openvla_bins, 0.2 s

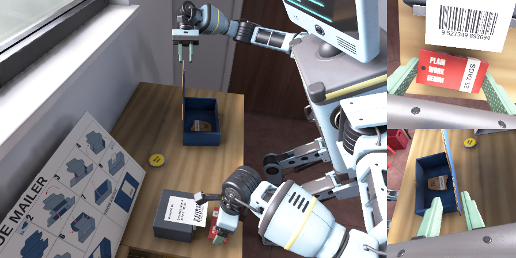R -33 -290 1001, 0 99 -11, -100 -1 -4, 30. L 79 272 692, -15 69 71, 26 -66 70, 94. Base. Camera 719, 4 -72 -70

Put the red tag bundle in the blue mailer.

128 128 128 128 128 128 69 139 104 112 128 128 128 211 128 128 128
